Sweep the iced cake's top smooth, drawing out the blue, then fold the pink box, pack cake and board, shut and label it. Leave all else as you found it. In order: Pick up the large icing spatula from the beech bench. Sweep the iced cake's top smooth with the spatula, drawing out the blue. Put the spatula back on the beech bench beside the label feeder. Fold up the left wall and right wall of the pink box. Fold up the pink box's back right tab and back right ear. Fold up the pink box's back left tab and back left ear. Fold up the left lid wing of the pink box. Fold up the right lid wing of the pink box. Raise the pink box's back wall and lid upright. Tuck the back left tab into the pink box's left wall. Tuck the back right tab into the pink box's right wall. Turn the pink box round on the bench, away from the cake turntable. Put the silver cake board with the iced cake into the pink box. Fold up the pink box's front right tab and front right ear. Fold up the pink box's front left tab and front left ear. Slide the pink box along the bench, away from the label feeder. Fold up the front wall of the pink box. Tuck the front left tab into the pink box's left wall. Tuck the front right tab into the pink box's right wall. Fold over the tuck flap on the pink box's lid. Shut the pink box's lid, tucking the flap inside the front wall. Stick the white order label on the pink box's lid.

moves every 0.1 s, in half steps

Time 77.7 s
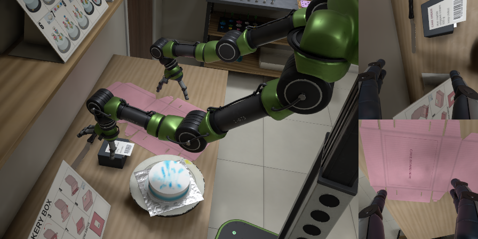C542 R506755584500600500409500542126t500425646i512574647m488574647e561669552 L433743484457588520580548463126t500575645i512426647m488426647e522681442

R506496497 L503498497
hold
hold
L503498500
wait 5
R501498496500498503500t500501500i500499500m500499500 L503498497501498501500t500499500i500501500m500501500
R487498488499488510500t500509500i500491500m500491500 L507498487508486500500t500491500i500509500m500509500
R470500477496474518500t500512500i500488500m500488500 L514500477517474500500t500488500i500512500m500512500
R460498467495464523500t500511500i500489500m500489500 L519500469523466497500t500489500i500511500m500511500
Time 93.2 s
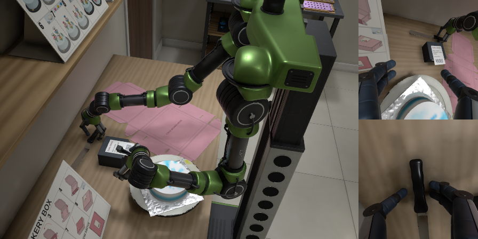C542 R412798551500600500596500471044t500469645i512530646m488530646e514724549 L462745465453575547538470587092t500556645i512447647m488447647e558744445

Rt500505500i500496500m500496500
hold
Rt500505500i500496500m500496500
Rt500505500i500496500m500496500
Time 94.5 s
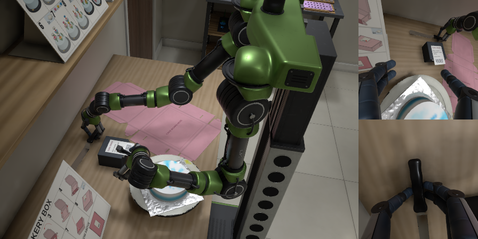C542 R412798551499600500596501471021t500481646i512518647m488519647e514724549 L462745465453575547538470587092t500556645i512447647m488447647e557744445

Rt500516493i500489496m500489496
Rt500523489i500485493m500483493
Rt500521490i500485494
Rt500521491i500484494m500483494
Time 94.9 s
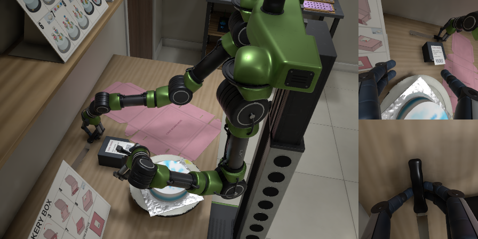C542 R412798551500600500596500471017t500483644i512517646m488518646e514724549 L462745465453575547538469587092t500556645i512447647m488447647e557744445

Rt500520491
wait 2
R502486502
R502466502
R500430500
R500398500
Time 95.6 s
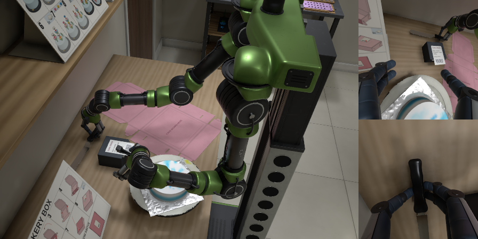C542 R412794551500600500596500471017t500483644i512517646m488518646e515725549 L462745465453575547538469587092t500556645i512447647m488447647e557744445

R502376500500504500500
R504370499502508498500
R510370500502512498500
R519372503502516498500
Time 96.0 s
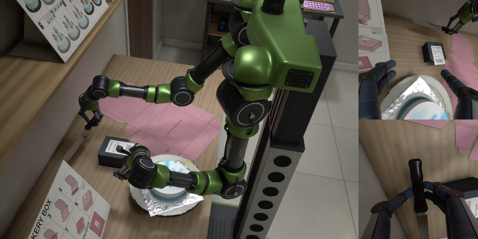C542 R412773551500600500595500468017t500483644i512517646m488518646e515725549 L462745465453575547538469587092t500556645i512447647m488447647e558744445

R544384508502518498500
R569402512502520498500
R599430517502520498500
R615452518502518498500
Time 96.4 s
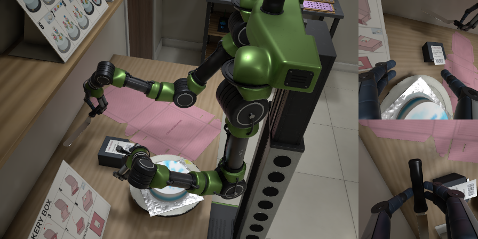C542 R422756552500600501591500458017t500483644i512517646m488518646e519728549 L462745465453575547538469587092t500556645i512447647m488447647e558744445

R626470520502518498500
R628480522502518498500
R630484521504520497500
R630484521503520495500
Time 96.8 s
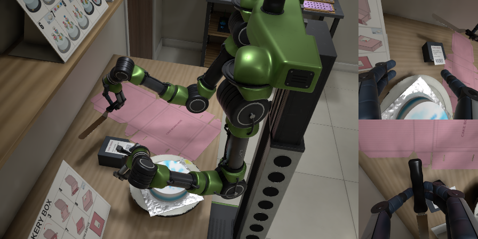C542 R442752556501600502586500449017t500483644i512517646m488518646e534736550 L462745465453575547538469587092t500556645i512447647m488447647e557744445

R630484521501520496500
R630484521501518496500
R630484521502518498500
R624484520502518498500t500519492i500483493m500482493
